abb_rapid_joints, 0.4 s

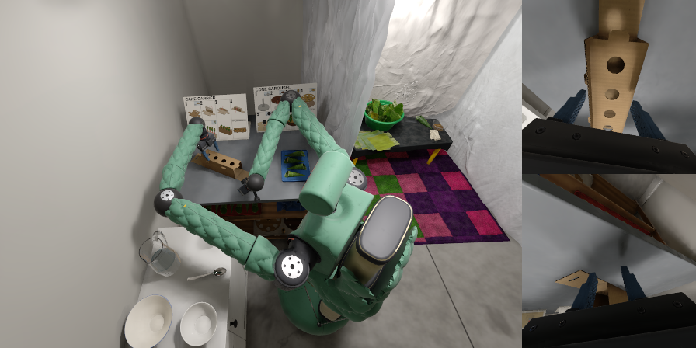R joints 108 28 -108 139 -118 90 -59, 565 -19 858, 58 -9 -81, 15 99 0, 42. L joints 104 15 -99 75 116 -94 -119, 841 -61 939, -24 -1 -97, 4 -100 0, 78. Torso joints 490. Base. Camera -64 474 1952, 44 -45 -78, -78 -62 -8
T_ROB_R: MoveAbsJ [108.3,27.9,-107.9,138.7,-118.1,90.1,-58.7], vmax, fine, tool0;
T_ROB_R: g_MoveTo 42.0;
T_ROB_L: MoveAbsJ [103.7,15.2,-99.4,75.0,116.1,-94.2,-118.9], vmax, fine, tool0;
T_ROB_L: g_MoveTo 78.2;
Set_torso [489.6];
Set_base [0.0,0.0,0.0];

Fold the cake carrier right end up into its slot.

T_ROB_R: MoveAbsJ [108.6,27.2,-108.3,140.1,-119.5,92.7,-55.3], vmax, fine, tool0;
T_ROB_L: MoveAbsJ [107.6,17.9,-101.7,87.2,107.7,-84.9,-102.9], vmax, fine, tool0;
T_ROB_L: g_MoveTo 104.2;
Set_base [-0.1,0.0,0.0];
